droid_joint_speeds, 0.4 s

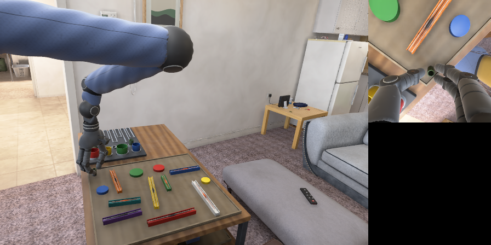R joints 86 38 -115 120 -68 -16 -11, 570 -164 47, -1 0 -100, -100 -1 1, 21, tips 0 -22 177, 15 21 179, -15 21 178. Torso joints 797. Base. Camera -41 -923 616, 82 45 -35, 49 -87 5

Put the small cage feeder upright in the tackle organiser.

[-0.03, 0.00, -0.01, -0.02, 0.02, -0.02, -0.02, 0.97, 0.000, 0.014, 0.000, 0.000, -0.016, 0.000, 0.000, -0.013, 0.000, 0.000, 0.000, 0.000, 0.000]
